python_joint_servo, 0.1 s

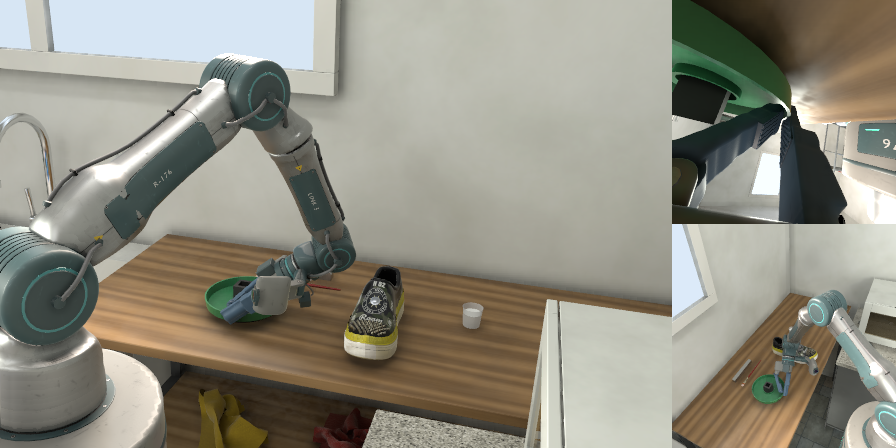R joints 16 54 98 38 73 -159, 488 18 31, -34 72 -61, -90 -43 -1, 3. Torso joints 266. Base. Camera -512 -687 692, 84 41 -36, 44 -90 3
arm.servo_j([0.287, 0.950, 1.707, 0.667, 1.276, -2.782])
arm.gripper.move(0.003)
torso.move(0.266)
base.move(0.000, 0.000, 0.000)

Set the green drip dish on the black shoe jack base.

arm.servo_j([0.287, 0.951, 1.706, 0.667, 1.278, -2.782])
arm.gripper.move(0.033)
